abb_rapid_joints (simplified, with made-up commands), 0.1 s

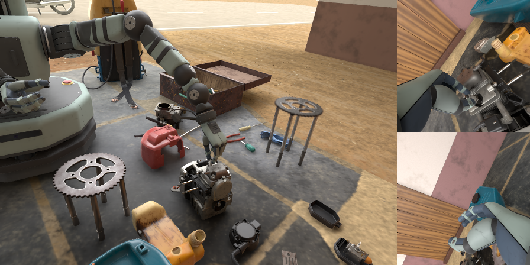R joints 61 8 89 121 -79 62 -63, 473 111 423, 48 83 29, 86 -37 -37, 34, tips 13 16 105, 19 63 105, 6 62 105, -9 34 55. L joints 119 41 -1 63 -2 -17 -32, 605 513 192, 1 0 -100, -99 -17 -1, 2, tips 12 -29 105, 14 -50 106, 6 -38 53, -8 -35 48. Torso joints 17. Camera 1103 145 646, -73 46 -51, 50 86 6
T_ROB_R: MoveAbsJ [60.7,7.5,89.4,121.3,-79.0,62.2,-63.4], v10, fine, tool0;
T_ROB_R: g_MoveTo 33.7;
T_ROB_R: Set_thumb [12.5,16.2,104.7];
T_ROB_R: Set_index [19.4,62.7,105.2];
T_ROB_R: Set_middle [5.6,62.4,105.2];
T_ROB_R: Set_ring [-8.5,33.9,55.2];
T_ROB_L: MoveAbsJ [118.7,40.5,-0.8,63.2,-2.0,-16.6,-31.6], v10, fine, tool0;
T_ROB_L: g_MoveTo 2.1;
T_ROB_L: Set_thumb [12.2,-29.4,104.5];
T_ROB_L: Set_index [14.0,-50.5,106.0];
T_ROB_L: Set_middle [5.8,-37.5,52.9];
T_ROB_L: Set_ring [-8.4,-35.4,47.7];
Set_torso [17.3];

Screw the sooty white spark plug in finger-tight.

T_ROB_R: MoveAbsJ [60.7,7.5,89.5,121.3,-79.0,62.3,-63.4], v10, fine, tool0;
T_ROB_R: g_MoveTo 33.5;
T_ROB_R: Set_thumb [12.2,15.6,104.7];
T_ROB_R: Set_index [19.4,62.5,105.1];
T_ROB_R: Set_middle [5.6,62.3,105.2];
T_ROB_R: Set_ring [-8.5,33.9,54.6];
T_ROB_L: MoveAbsJ [119.3,35.7,4.8,67.7,20.1,-6.6,-11.4], v300, fine, tool0;
T_ROB_L: g_MoveTo 6.8;
T_ROB_L: Set_thumb [12.2,-26.4,104.5];
T_ROB_L: Set_index [14.1,-53.1,106.2];
T_ROB_L: Set_middle [5.8,-37.5,52.8];
T_ROB_L: Set_ring [-8.4,-34.7,48.3];
